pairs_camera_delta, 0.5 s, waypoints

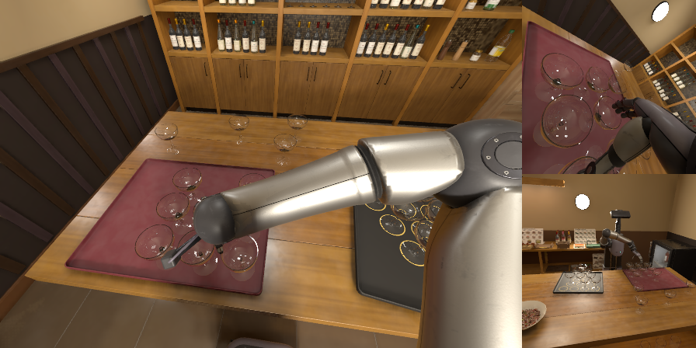R -115 126 465, 0 69 72, -47 -64 61, 81, tips 12 -19 99, 17 98 99, 4 98 101, -11 98 97. Base. Camera 1498, 0 -69 -72

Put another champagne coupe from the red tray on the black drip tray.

position x=-44 y=+26 z=-10 rotation rx=+0.0 ry=-8.1 rz=-8.0 thumb thumb_x=+0 thumb_y=+0 thumb_z=+0 index index_x=+0 index_y=+0 index_z=+0 middle middle_x=+0 middle_y=+1 middle_z=-1 ring ring_x=+0 ring_y=+0 ring_z=+0 | base forward=+0 left=+0 turn_left=+0.0
